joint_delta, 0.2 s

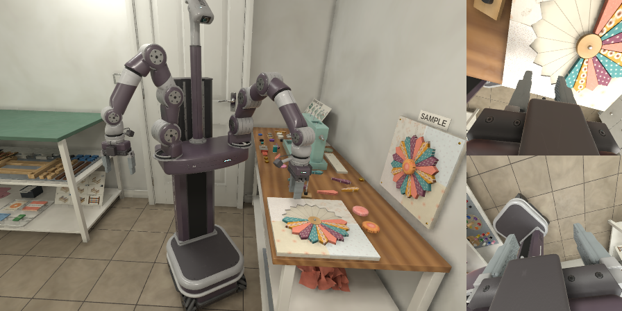R joints 81 -11 20 138 0 32 -48, 93 -394 127, 0 0 -100, -56 -83 0, 94. L joints -1 26 23 82 0 48 68, 501 184 96, 1 0 -100, 93 -37 1, 40. Torso joints 611. Base. Camera 1099 -420 576, -81 44 -38, 47 88 3

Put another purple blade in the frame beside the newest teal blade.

R501500500500501500499500 L549406543611501445515500 B500500500
